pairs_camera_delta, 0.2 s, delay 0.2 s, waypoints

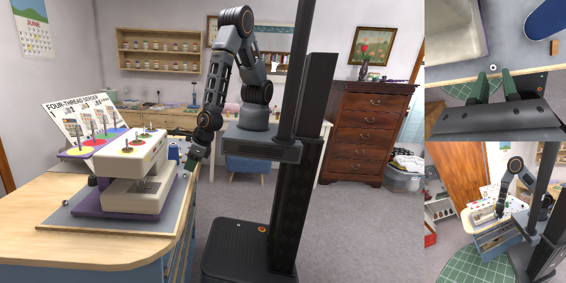R -84 90 769, -41 86 32, 3 -34 94, 28. Base. Camera 406, 5 -94 -33

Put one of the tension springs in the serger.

position x=-4 y=+8 z=+2 rotation rx=+0.0 ry=+0.1 rz=+0.2 | base forward=+0 left=+1 turn_left=+0.0
